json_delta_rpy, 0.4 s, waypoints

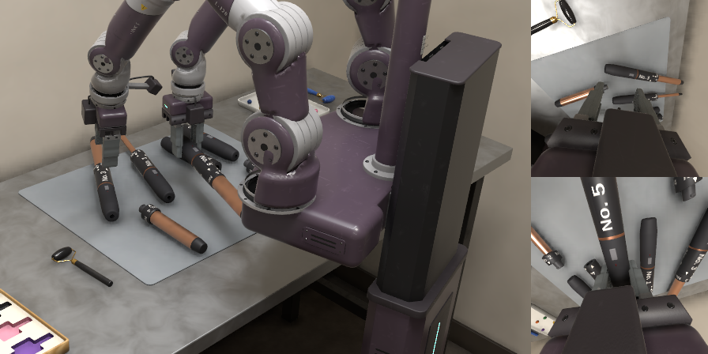R 413 -73 941, -1 -1 -100, 51 86 -1, 34. L 452 145 1017, 19 -16 -97, 74 -62 25, 56. Base. Camera -497 1322 1814, 40 -78 -49, -87 -49 7

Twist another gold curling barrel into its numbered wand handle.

{"right": {"position": {"x": 4.3, "y": -5.6, "z": -19.4}, "rotation": {"roll": 0.9, "pitch": 0.2, "yaw": 13.4}, "grip": 0.00}, "left": {"position": {"x": -0.4, "y": 0.1, "z": 0.2}}, "base": {"forward": 0.1, "left": -0.2, "turn_left": 0.0}}
